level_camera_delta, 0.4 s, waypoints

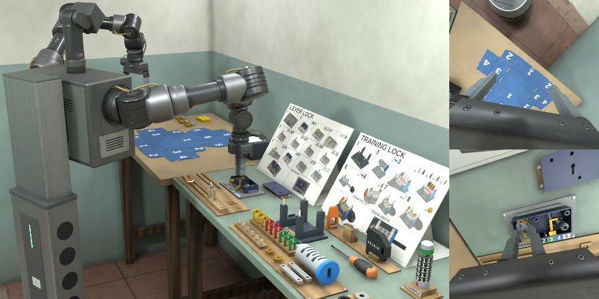R 59 752 2017, 0 100 0, 41 0 -91, 22. L -380 521 2410, 0 100 0, -77 0 64, 110. Base. Camera 1609, 0 31 95, 100 0 0

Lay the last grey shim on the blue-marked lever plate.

R499502500500500500491 L500500500 B500500500
